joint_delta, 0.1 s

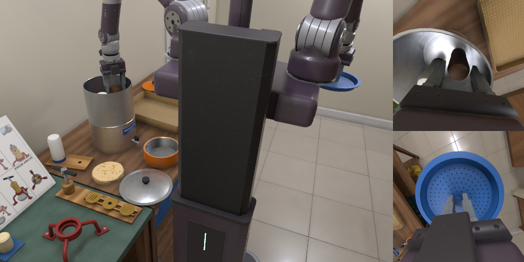R joints 13 23 35 98 1 10 -1, 462 -280 1122, 24 -5 -97, -22 -98 0, 21. L joints 71 47 28 86 1 18 157, 191 568 1013, 0 0 -100, 75 -66 0, 59. Torso joints 944. Base. Camera -796 -174 1579, 79 29 -54, 37 -93 3

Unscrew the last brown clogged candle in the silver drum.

R500500500500500500500495 L497497501500488501319505 B500500500
